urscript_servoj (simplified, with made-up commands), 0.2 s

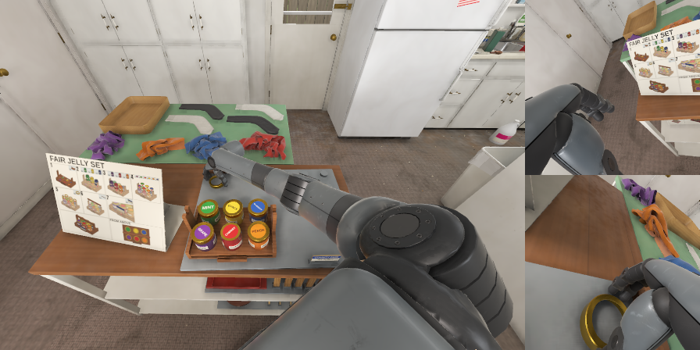R joints 45 25 -34 47 53 -44 -14, 732 -220 31, -1 -1 -100, 90 45 -1, 80, tips 16 -2 124, 28 95 125, 6 95 125, -13 40 66. L joints -3 65 43 133 77 -103 25, 416 421 444, 0 0 -100, -100 0 0, 96, tips 17 13 122, 29 -106 123, 6 -107 125, -18 -107 121. Torso joints 737. Base. Head -35 46. Camera 117 -46 693, 57 -40 -72, -57 -82 0
right: servoj([0.7884, 0.4306, -0.6002, 0.8263, 0.9207, -0.7744, -0.2358])
right: rq_move(43)
right: set_thumb([0.016, -0.002, 0.124])
right: set_index([0.028, 0.095, 0.125])
right: set_middle([0.006, 0.095, 0.125])
right: set_ring([-0.013, 0.040, 0.066])
left: servoj([-0.0466, 1.1363, 0.7547, 2.3273, 1.3448, -1.8033, 0.4296])
left: rq_move(0)
left: set_thumb([0.017, 0.013, 0.122])
left: set_index([0.029, -0.106, 0.123])
left: set_middle([0.006, -0.107, 0.125])
left: set_ring([-0.018, -0.107, 0.121])
set_torso([0.737])
set_base([0.000, 0.000, 0.0000])
set_head([-0.6064, 0.8043])

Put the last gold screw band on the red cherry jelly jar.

right: servoj([0.7868, 0.4312, -0.6008, 0.8274, 0.9184, -0.7745, -0.2342])
right: rq_move(42)
right: set_thumb([0.017, -0.001, 0.124])
set_head([-0.6048, 0.8034])
